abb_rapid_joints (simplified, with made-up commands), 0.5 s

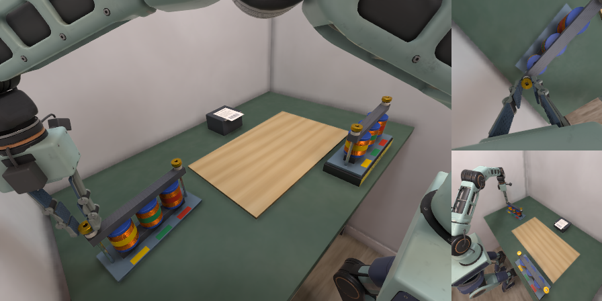R joints -37 54 10 53 -8 73 68, 524 431 957, 0 0 -100, -40 -92 0, 25. Torso joints 348. Base. Camera 130 384 1276, 64 -52 -57, -68 -73 -9
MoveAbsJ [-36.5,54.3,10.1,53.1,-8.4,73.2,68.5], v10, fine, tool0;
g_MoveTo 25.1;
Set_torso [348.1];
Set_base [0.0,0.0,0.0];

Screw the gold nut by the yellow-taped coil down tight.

MoveAbsJ [-37.3,54.1,8.3,53.1,-6.7,73.1,77.5], v20, fine, tool0;
g_MoveTo 40.3;
